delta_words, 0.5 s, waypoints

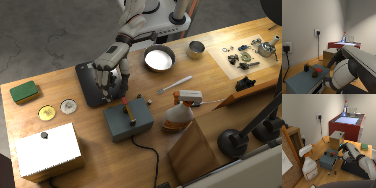R -17 736 396, 12 71 -70, -71 -43 -56, 22, tips 22 36 177, 22 97 178, 9 61 105, -14 57 93, -31 55 85. Camera 854, 9 87 48, 99 -10 0

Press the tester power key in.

R right 9 down 34 away 33 tipaway 5 cw 16 tipright 12 open 1t500500500i500500500m500500500r500500500l500500500
